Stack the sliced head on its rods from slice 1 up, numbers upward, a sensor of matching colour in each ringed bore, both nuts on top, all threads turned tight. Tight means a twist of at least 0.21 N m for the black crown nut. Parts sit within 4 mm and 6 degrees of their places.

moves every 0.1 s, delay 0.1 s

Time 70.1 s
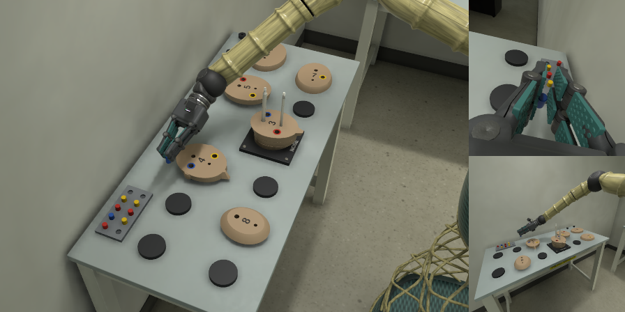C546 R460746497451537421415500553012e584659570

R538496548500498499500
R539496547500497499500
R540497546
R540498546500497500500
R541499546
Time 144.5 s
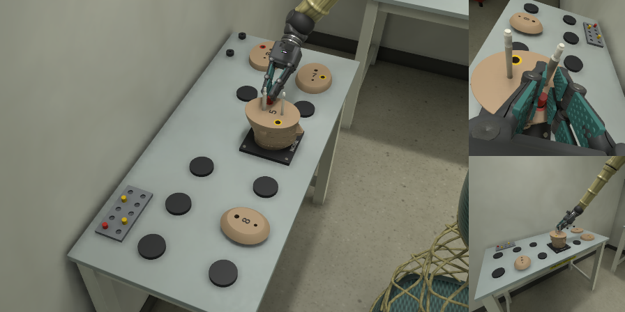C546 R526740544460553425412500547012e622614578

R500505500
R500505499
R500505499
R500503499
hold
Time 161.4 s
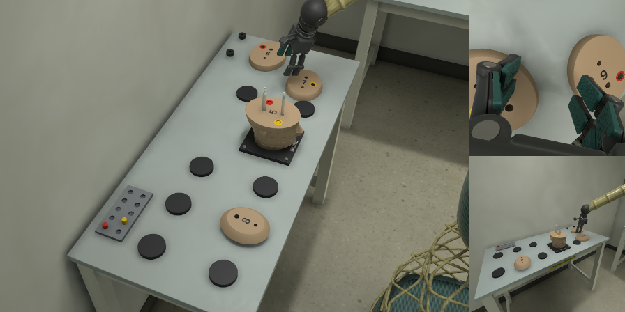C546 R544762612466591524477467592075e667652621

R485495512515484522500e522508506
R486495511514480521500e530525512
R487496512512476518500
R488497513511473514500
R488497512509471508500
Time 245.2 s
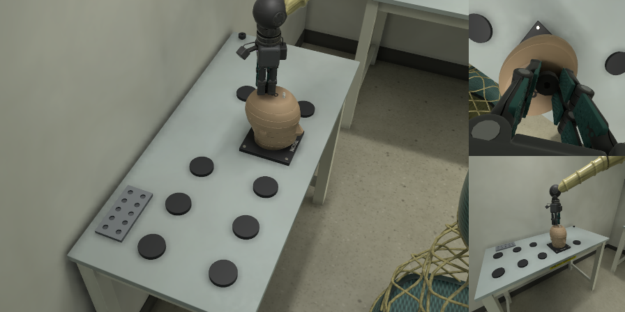C546 R522727536501600499505501600027e621623586

R499500499500553500500
R499500499500553500500e498476474
R499500499500552500500
R500500499500552500500
R500500499500553500500
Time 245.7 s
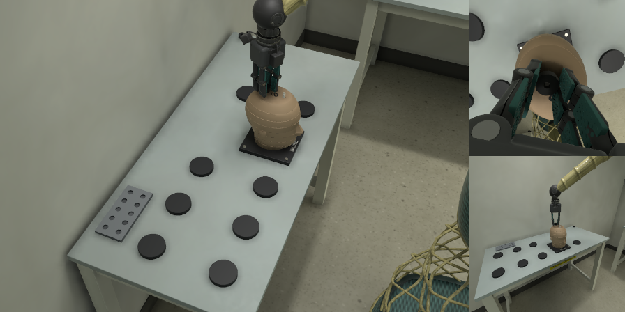C546 R522727536501600499588500548027e620611573

R500500499501553500500
R500500499501552500500e494478462
R500500500501553500500
R500500500501553500500
R500500500501552500500
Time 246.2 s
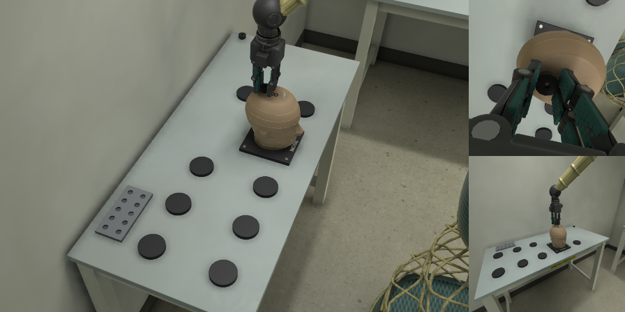C546 R522727536500600499581499442027e617598550

R500500500501551500500e492486455
R500500500501534500500
R500499499501513500500
hold
hold
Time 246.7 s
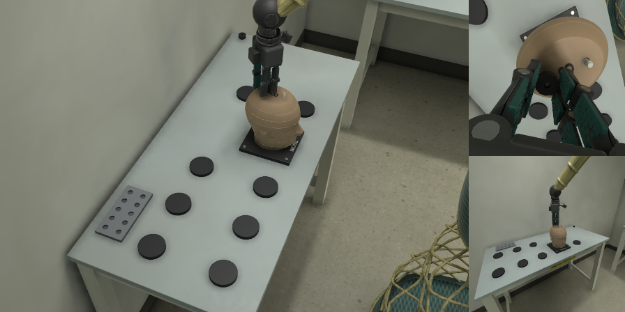C546 R522727536500600499542499409027e615594538

R500499500501499500510
R500499500501500500507
hold
R500500499
R500500499500491500500
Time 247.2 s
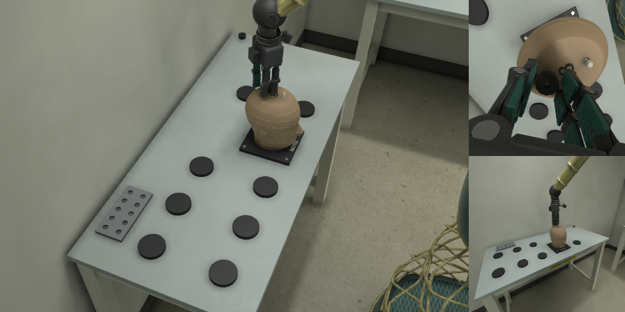C546 R522727536500600500542500409034e615594537

R500500500500471499500
R501500500500456499500
R500501500500450500500
R500500500499449500500e506515538
R500499499499450500500
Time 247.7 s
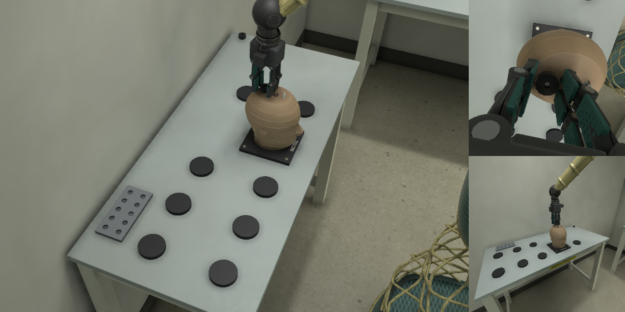C546 R522727536501600500590499456034e617599551

R501500499500450500500
R501501500500449500500
R500500500500449500500
R500500500500450500500
R500500500500450500500
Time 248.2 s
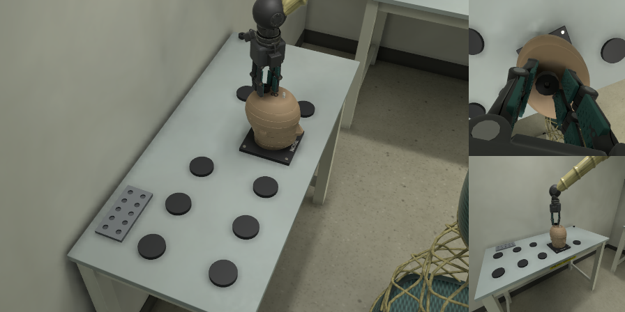C546 R522727536501600500581499559034e620612573

R500500500499449500500
R500500500499449500500
R500500500500450500500e501519518
R500500499500450500500
R500500499500449500500
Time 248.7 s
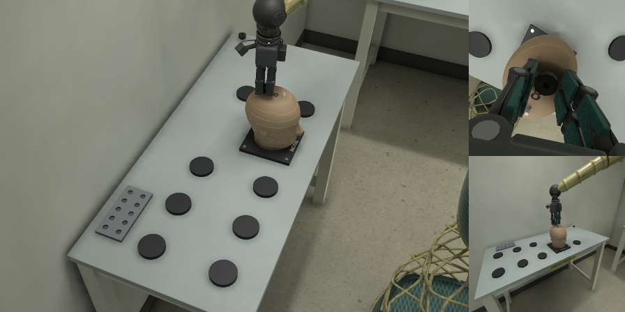C546 R522727536501600499496501600034e621624586

R500500500500449500500
R500501501500450500500
R500501499500450500500
R500500499500449500500
R500499500500449500500
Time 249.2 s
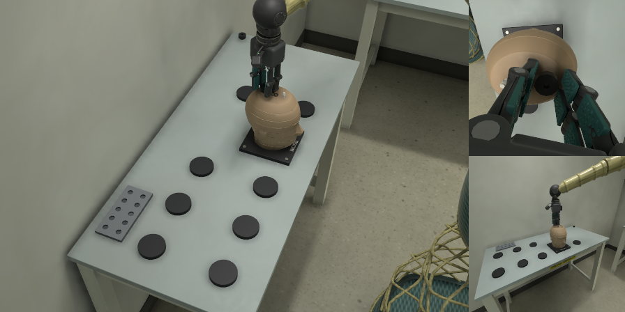C546 R522727537500600500415500552034e621635594

R500500500500450500500
R500500499500449500500
R500500499500449500500
R500500500500450500500
R500500499500449500500
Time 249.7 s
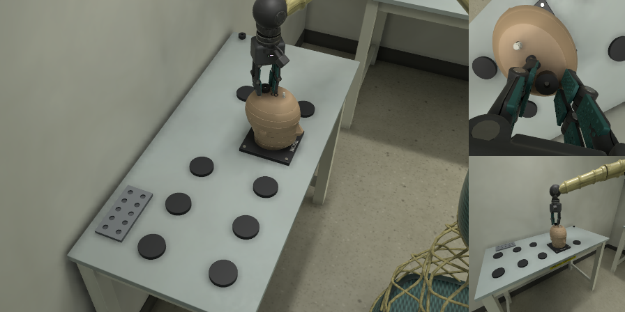C546 R522727537500600499405500468034e622642598

R499500499500449500500
R499500499500450500500
R500500499500450500500
R501500499500449500500
R500500499500449500500
